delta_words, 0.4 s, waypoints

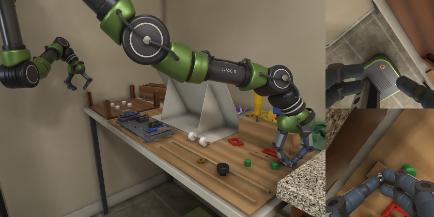R 349 328 560, 0 100 0, -98 0 18, 1, tips 0 -9 146, 12 11 148, -12 7 146. L -451 206 1145, 0 100 0, 99 0 -11, 40, tips 0 29 129, 12 -28 131, -12 -28 131. Base. Camera 366, -1 28 96, 100 5 0

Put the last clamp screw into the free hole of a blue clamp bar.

R left 35 up 32 away 21 cw 2 close 1t500504499i500495499m500500500 L right 0 close 1t500500500i500500500m500500500 B500500500
